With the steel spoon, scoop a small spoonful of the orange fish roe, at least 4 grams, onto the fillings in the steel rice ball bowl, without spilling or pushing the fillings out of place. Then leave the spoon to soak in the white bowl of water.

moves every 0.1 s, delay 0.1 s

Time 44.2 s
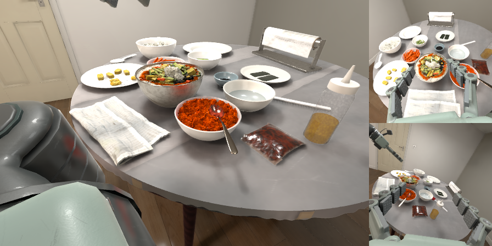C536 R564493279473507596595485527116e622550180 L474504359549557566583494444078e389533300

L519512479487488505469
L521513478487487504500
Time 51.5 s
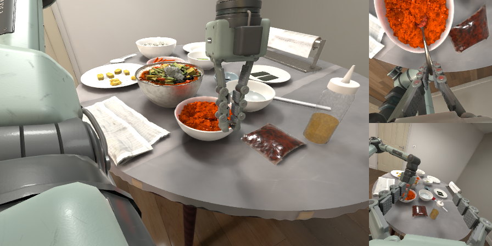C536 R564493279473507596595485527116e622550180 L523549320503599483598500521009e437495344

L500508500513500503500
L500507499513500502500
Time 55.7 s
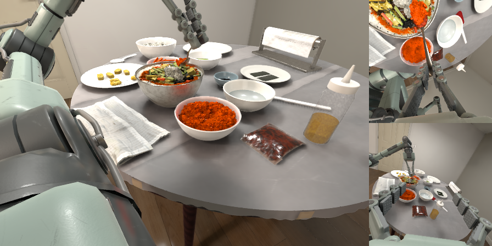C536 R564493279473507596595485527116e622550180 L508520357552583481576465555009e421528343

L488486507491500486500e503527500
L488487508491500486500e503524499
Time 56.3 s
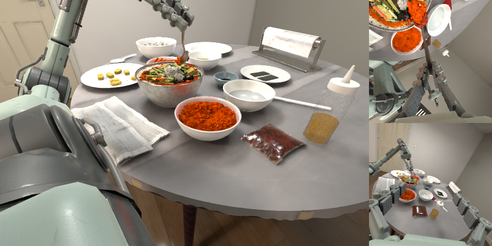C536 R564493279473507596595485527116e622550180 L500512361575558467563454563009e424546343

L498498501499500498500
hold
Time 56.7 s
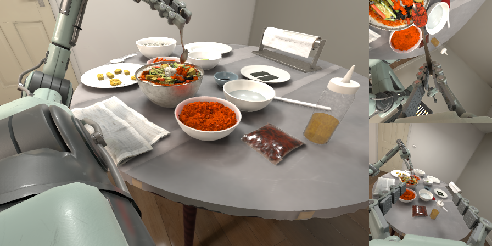C536 R564493279473507596595485527116e622550180 L499511362576556467562453563009e425548343

hold
hold
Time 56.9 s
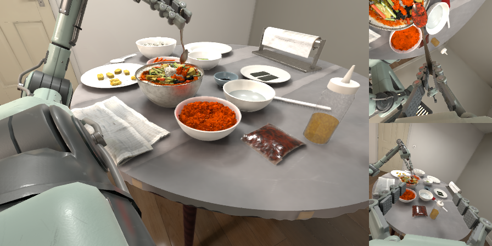C536 R564493279473507596595485527116e622550180 L499511362576556467562453563009e425548343

hold
hold
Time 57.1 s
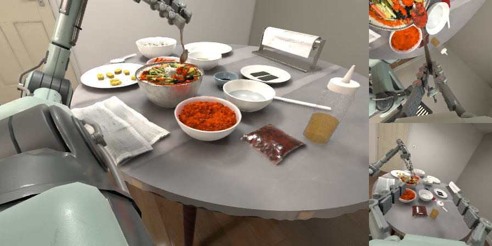C536 R564493279473507596595485527116e622550180 L499512362576556467562454563009e425548343

hold
hold
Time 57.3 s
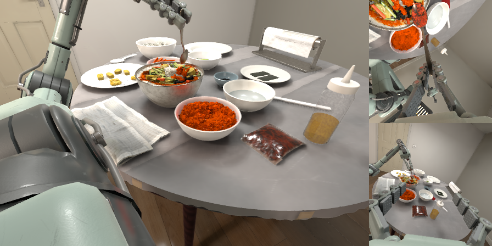C536 R564493279473507596595485527116e622550180 L499512362576556467562454563009e425548343

hold
hold
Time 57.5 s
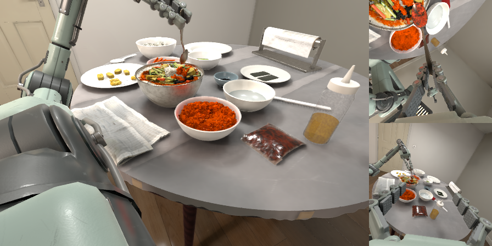C536 R564493279473507596595485527116e622550180 L499512362576556467562454563009e425548343

hold
hold
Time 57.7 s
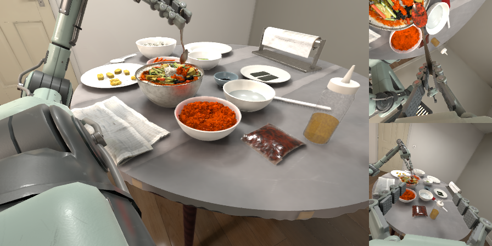C536 R564493279473507596595485527116e622550180 L499512362576556467562454563009e425548343

hold
hold
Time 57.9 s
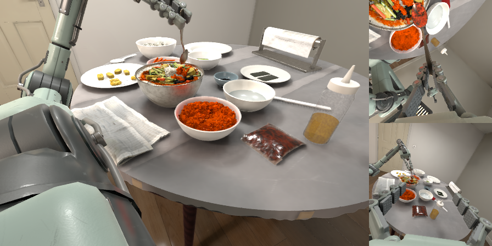C536 R564493279473507596595485527116e622550180 L499512362576556467562454563009e425548343

hold
hold
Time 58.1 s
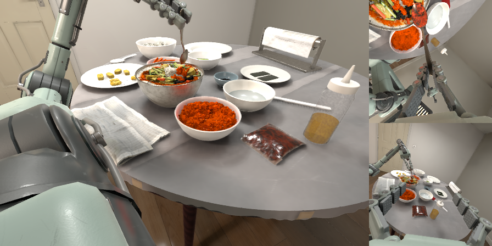C536 R564493279473507596595485527116e622550180 L499512362576556467562454563009e425548343

hold
hold
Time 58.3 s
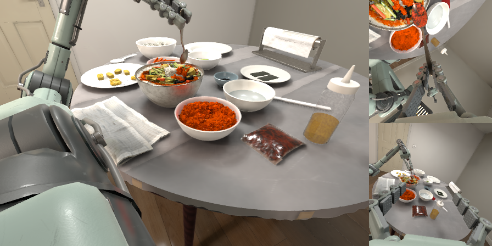C536 R564493279473507596595485527116e622550180 L499512362576556467562454563009e425548343

hold
hold
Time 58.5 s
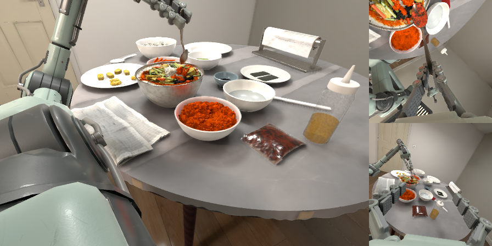C536 R564493279473507596595485527116e622550180 L499512362576556467562454563009e425548343

hold
hold
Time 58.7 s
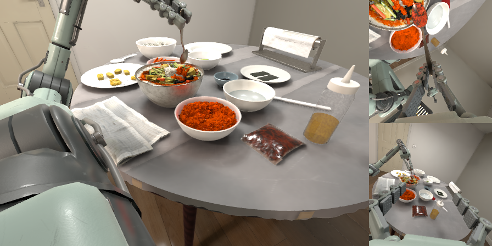C536 R564493279473507596595485527116e622550180 L499512362576556467562454563009e425548343

hold
hold
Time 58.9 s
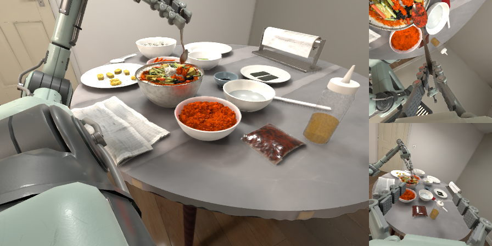C536 R564493279473507596595485527116e622550180 L499512362576556467562454563009e425548343

hold
hold
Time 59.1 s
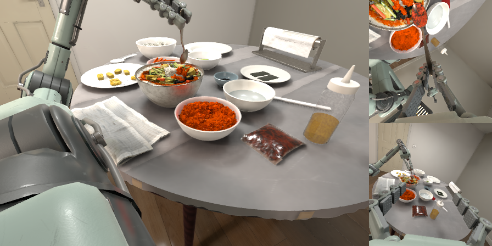C536 R564493279473507596595485527116e622550180 L499512362576556467562454563009e425548343

hold
hold
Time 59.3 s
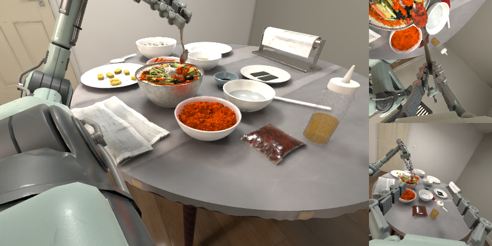C536 R564493279473507596595485527116e622550180 L499512362576556467562454563009e425548343

hold
hold
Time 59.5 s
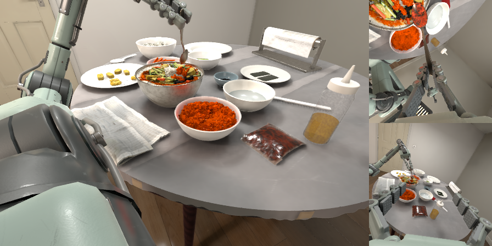C536 R564493279473507596595485527116e622550180 L499512362576556467562454563009e425548343

hold
hold
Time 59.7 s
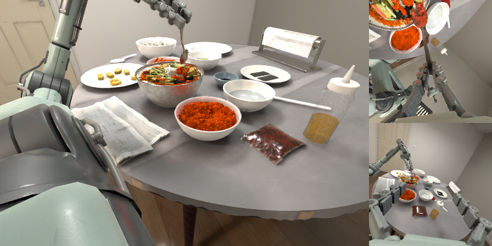C536 R564493279473507596595485527116e622550180 L499512362576556467562454563009e425548343

hold
hold
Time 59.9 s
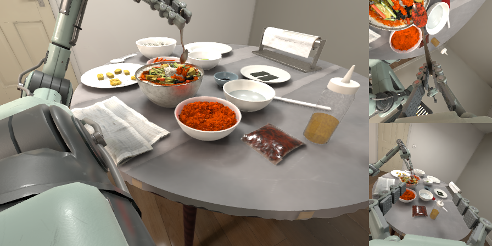C536 R564493279473507596595485527116e622550180 L499512362576556467562454563009e425548343

hold
hold
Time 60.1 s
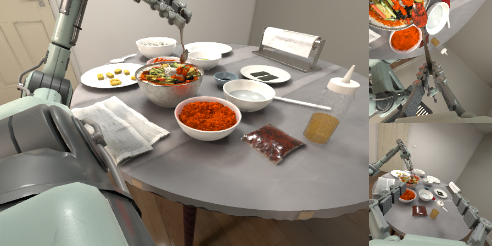C536 R564493279473507596595485527116e622550180 L499512362576556467562454563009e425548343

hold
hold
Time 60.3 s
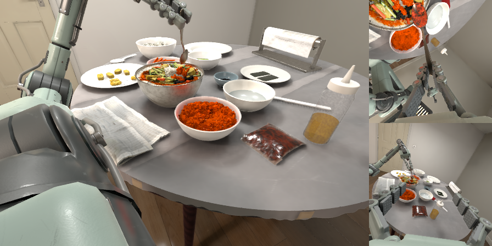C536 R564493279473507596595485527116e622550180 L499512362576556467562454563009e425548343

hold
hold
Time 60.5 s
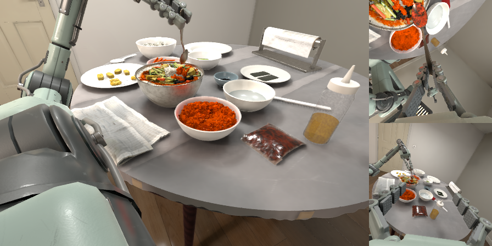C536 R564493279473507596595485527116e622550180 L499512362576556467562454563009e425548343

hold
hold
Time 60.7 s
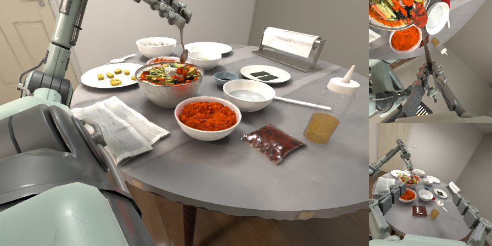C536 R564493279473507596595485527116e622550180 L499512362576556467562454563009e425548343

hold
hold
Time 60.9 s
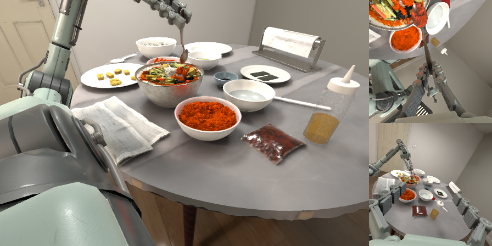C536 R564493279473507596595485527116e622550180 L499512362576556467562454563009e425548343

hold
hold
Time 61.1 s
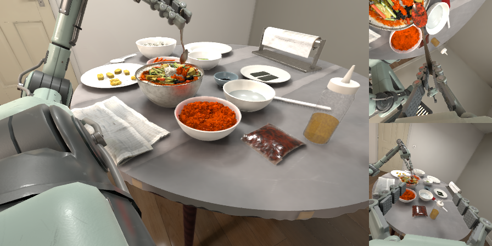C536 R564493279473507596595485527116e622550180 L499512362576556467562454563009e425548343

hold
hold
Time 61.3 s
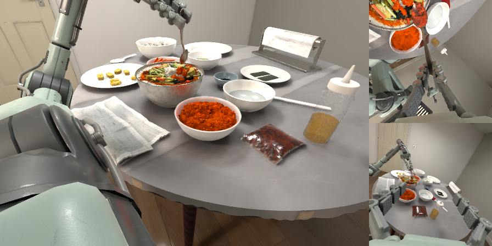C536 R564493279473507596595485527116e622550180 L499512362576556467562454563009e425548343

hold
hold
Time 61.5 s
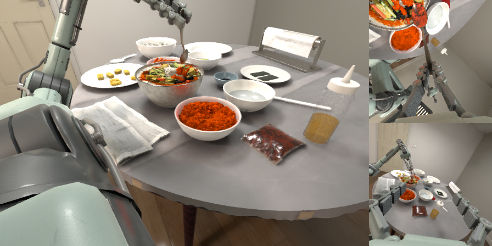C536 R564493279473507596595485527116e622550180 L499512362576556467562454563009e425548343

hold
hold
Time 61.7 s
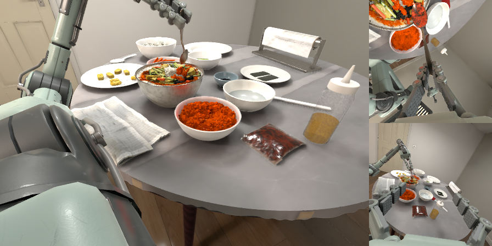C536 R564493279473507596595485527116e622550180 L499512362576556467562454563009e425548343

hold
hold
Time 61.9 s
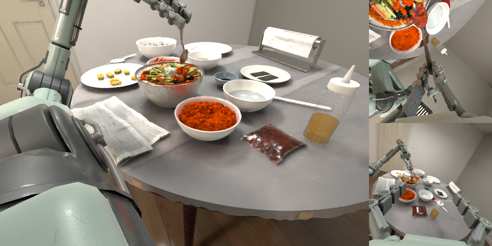C536 R564493279473507596595485527116e622550180 L499512362576556467562454563009e425548343

hold
L502498500500501501500
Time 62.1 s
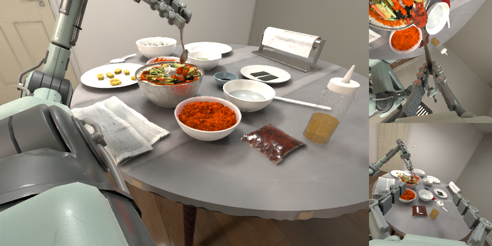C536 R564493279473507596595485527116e622550180 L499512362576556467562454563009e425548343

L504496499501503502500
L509494497503505504500
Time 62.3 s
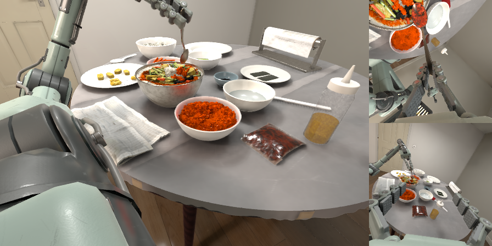C536 R564493279473507596595485527116e622550180 L500511362575557466563454562009e425547343

L514493495504507506500
L521496493506509509500
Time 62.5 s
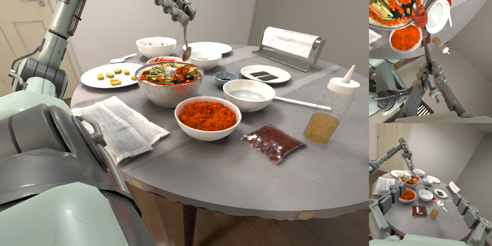C536 R564493279473507596595485527116e622550180 L502510361571560464568455558009e423541344

L527500491507510510500
L531504490508510511500
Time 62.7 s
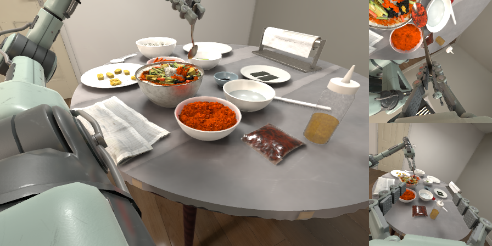C536 R564493279473507596595485527116e622550180 L507509359563567461576458550009e422530343

L533508491509511511500
L533511491509511511500
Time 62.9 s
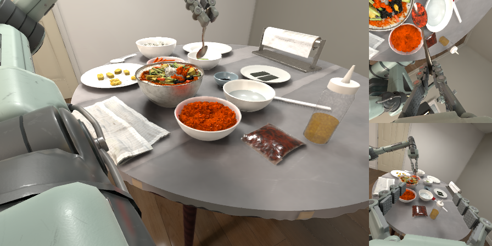C536 R564493279474507596595485527116e622550180 L514510357553575461583463542009e422515342

L533514490508510511500e528451498
L534518490509510512500e534458500
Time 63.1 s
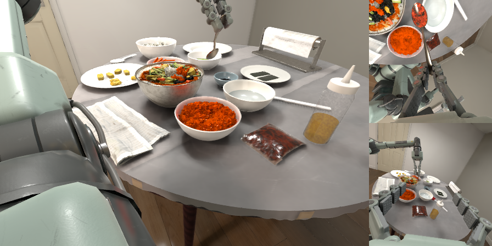C536 R564493279474507596595485527116e622550180 L522513355543582462589468532009e426501341

L534521490509510512500
L534524490509509512500
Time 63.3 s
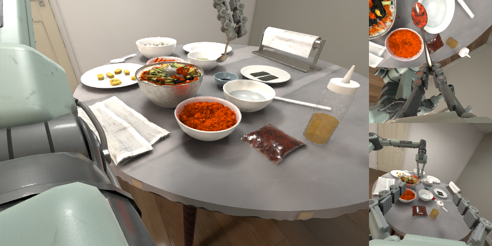C536 R564493279474507596595485527116e622550180 L529517353531588464594476523009e434491341

L533527490509508512500
L532529491509508512500
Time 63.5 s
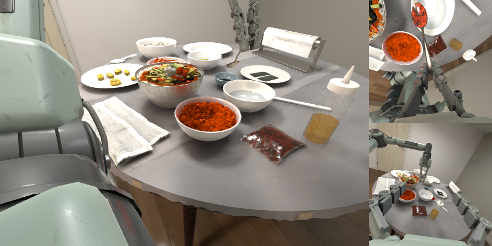C536 R564493279474507596595485527116e622550179 L537523351520593468598484515009e443484341

L529530492508507510500
L524531495507505508500
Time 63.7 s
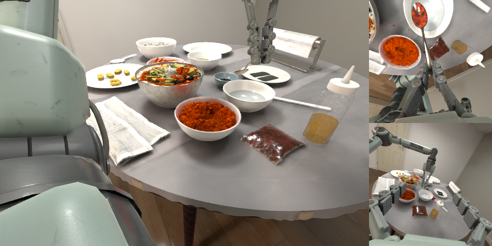C536 R564493279474507596595485527116e622550179 L543530349509596473599493508009e454478340

L518533498506503506500
L511534502503502503500e517506506
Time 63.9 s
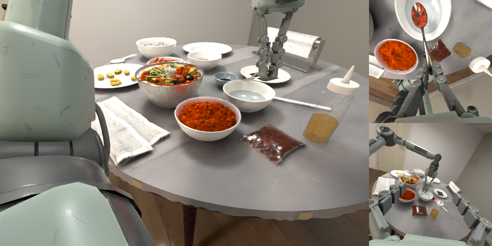C536 R564493279474507596595485527116e622550179 L548537348503597478600498504009e463475340

L505534505502501501500e508511508
L501530506e503510507
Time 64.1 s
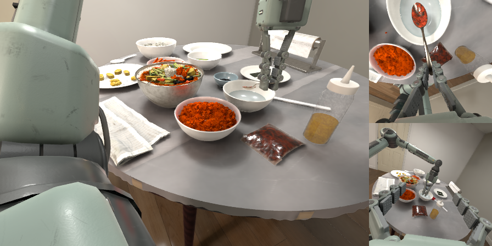C536 R564493279474507596595485527116e622550180 L550544349500598480600501503009e467476341

L500525505501500500500e502508506
L499518503501500500500
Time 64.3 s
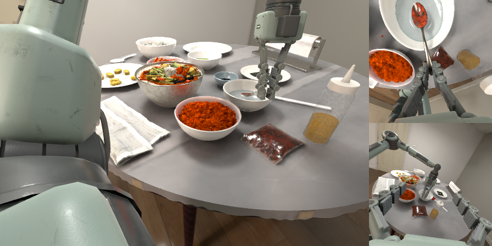C536 R564493279473507596595485527116e622550180 L550550350500598480600501503009e468478342

L500512503
L500507502501500500500
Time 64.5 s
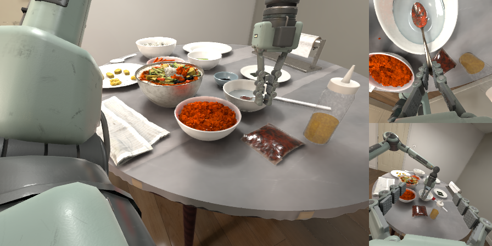C536 R564493279473507596595485527116e622550179 L550554351500598481600501503009e469479343

L500504501
hold
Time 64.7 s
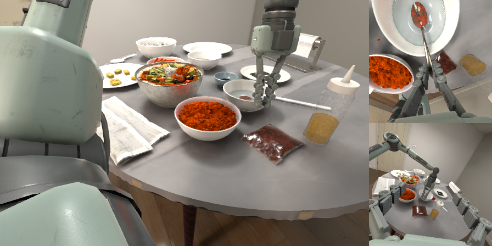C536 R564493279473507596595485527116e622550180 L550556351500598481600501503009e469479343

L500500500
hold
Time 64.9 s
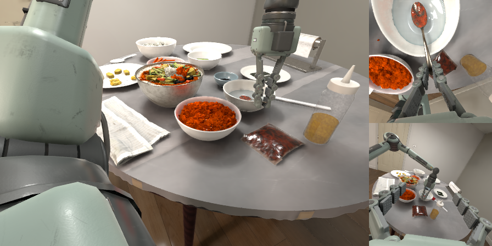C536 R564493279473507596595485527116e622550180 L550556351500598482600501503009e469479343

hold
hold
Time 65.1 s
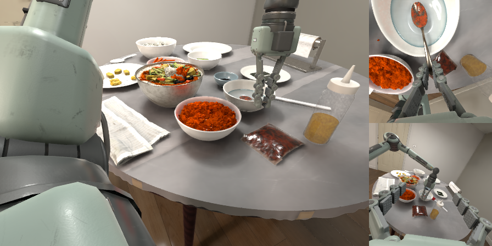C536 R564493279473507596595485527116e622550180 L550556351500598482600501503009e469479343

hold
hold
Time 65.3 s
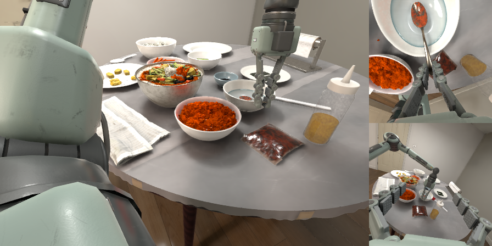C536 R564493279473507596595485527116e622550180 L550556351500598482600501503009e469479343

hold
hold
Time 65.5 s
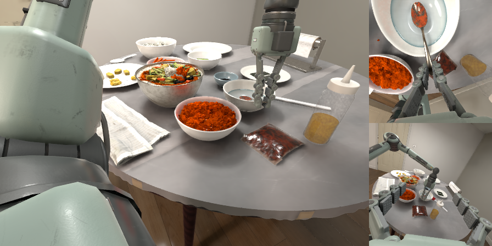C536 R564493279473507596595485527116e622550180 L550556351500598482600501503009e469479343

hold
hold
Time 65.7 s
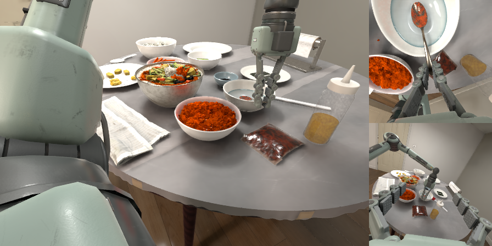C536 R564493279473507596595485527116e622550180 L550556351500598482600501503009e469479343

hold
hold
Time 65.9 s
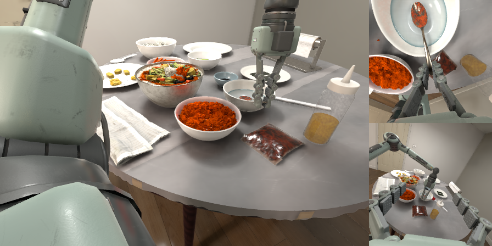C536 R564493279473507596595485527116e622550180 L550556351500598482600501503009e469479343

hold
L500500500500500500526
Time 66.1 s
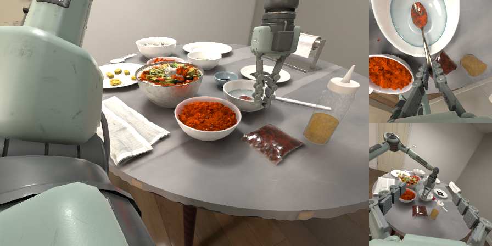C536 R564493279473507596595485527116e622550180 L550556351500598482600501503009e469479343

hold
hold
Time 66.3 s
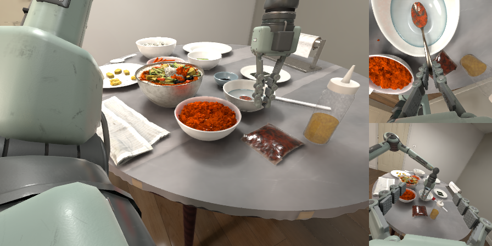C536 R564493279473507596595485527116e622550180 L550556351500598482600501503009e469479343

hold
hold
